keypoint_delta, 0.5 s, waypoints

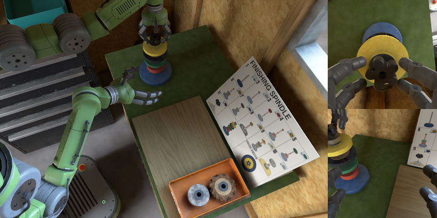R -54 834 510, 66 50 56, 65 0 -76, 116, tips 18 -66 147, 18 66 147, -18 66 147, -18 -66 147. L -21 826 727, 0 100 0, -100 0 -7, 45, tips 19 30 146, 18 -31 146, -18 -31 146, -18 31 147. Base. Camera 1073, 2 90 44, 100 -2 0

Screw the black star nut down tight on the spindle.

R500500500t500500500i500500500m500500500r500500500 L498499498535501453466501548t500501501i500500500m500500500r500500500 B500500500
